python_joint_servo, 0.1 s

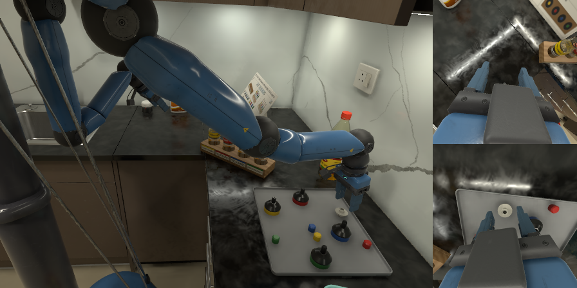R joints 26 43 44 0 -77 0, 641 -493 65, 15 -7 -99, -44 -90 0, 51. L joints 20 -6 130 12 -88 -16, 481 309 185, 61 0 -79, 0 -100 0, 66. Torso joints 776. Base. Camera -138 -650 616, 63 61 -48, 71 -70 5
right.servo_j([0.460, 0.744, 0.774, 0.001, -1.348, -0.005])
right.gripper.move(0.051)
left.servo_j([0.342, -0.112, 2.275, 0.211, -1.535, -0.283])
left.gripper.move(0.066)
torso.move(0.776)
base.move(0.000, 0.000, 0.000)

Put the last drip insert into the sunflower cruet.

right.servo_j([0.459, 0.743, 0.773, 0.001, -1.345, -0.004])
left.servo_j([0.343, -0.112, 2.274, 0.212, -1.535, -0.284])
